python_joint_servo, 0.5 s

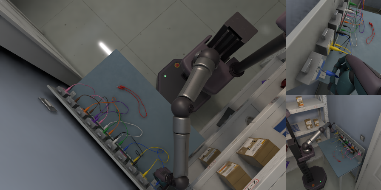R joints -15 68 44 47 115 -75 -25, 703 316 199, 39 40 -83, 0 -90 -44, 1, tips 19 34 106, 19 57 108, 7 45 63, -10 43 56, -22 42 51. Torso joints 746. Base. Camera 570 37 1497, -10 -11 -99, -74 68 0
arm.servo_j([-0.269, 1.180, 0.772, 0.818, 2.013, -1.305, -0.439])
arm.gripper.move(0.001)
arm.move_thumb(0.019, 0.034, 0.106)
arm.move_index(0.019, 0.057, 0.108)
arm.move_middle(0.007, 0.045, 0.063)
arm.move_ring(-0.010, 0.043, 0.056)
arm.move_little(-0.022, 0.042, 0.051)
torso.move(0.746)
base.move(0.000, 0.000, 0.000)

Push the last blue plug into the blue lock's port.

arm.servo_j([-0.288, 1.220, 0.777, 0.720, 2.019, -1.330, -0.502])
arm.gripper.move(0.000)
arm.move_thumb(0.020, 0.041, 0.103)
arm.move_index(0.020, 0.051, 0.105)
arm.move_middle(0.007, 0.044, 0.063)
arm.move_little(-0.021, 0.041, 0.051)
